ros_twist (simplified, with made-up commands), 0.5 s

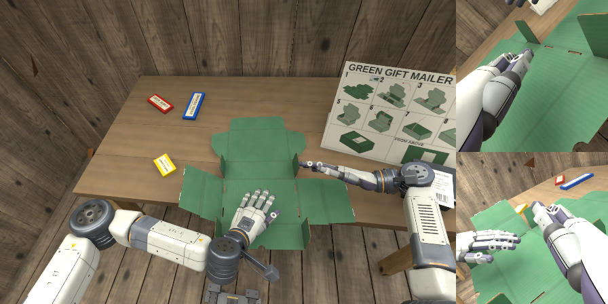R 585 -290 909, -55 70 -46, 71 68 17, 29, tips 55 104 75, 27 143 96, 4 154 102, -18 145 97, -40 123 85. L 503 -119 833, 23 -7 -97, -92 30 -24, 30, tips 56 -104 75, 27 -143 97, 4 -153 102, -18 -145 97, -40 -123 85. Base. Camera 256 -143 1533, 58 18 -80, 16 -98 -10

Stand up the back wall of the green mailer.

right_twist: {linear: {x: -0.016, y: -0.004, z: 0.007}, angular: {x: 0.12, y: 0.13, z: -0.03}}
right_gripper: {position: 0.030}
right_thumb: {thumb_x: 0.000, thumb_y: 0.000, thumb_z: 0.000}
right_index: {index_x: 0.000, index_y: 0.000, index_z: 0.000}
right_middle: {middle_x: 0.000, middle_y: 0.000, middle_z: 0.000}
right_ring: {ring_x: 0.000, ring_y: 0.000, ring_z: 0.000}
right_little: {little_x: 0.000, little_y: 0.000, little_z: 0.000}
left_twist: {linear: {x: 0.000, y: 0.000, z: 0.000}, angular: {x: 0.00, y: 0.00, z: 0.00}}
left_gripper: {position: 0.029}
left_thumb: {thumb_x: 0.000, thumb_y: 0.000, thumb_z: 0.000}
left_index: {index_x: 0.000, index_y: 0.000, index_z: 0.000}
left_middle: {middle_x: 0.000, middle_y: 0.000, middle_z: 0.000}
left_ring: {ring_x: 0.000, ring_y: 0.000, ring_z: 0.000}
left_little: {little_x: 0.000, little_y: 0.000, little_z: 0.000}
cmd_vel: {linear: {x: 0.000, y: 0.000}, angular: {z: 0.000}}
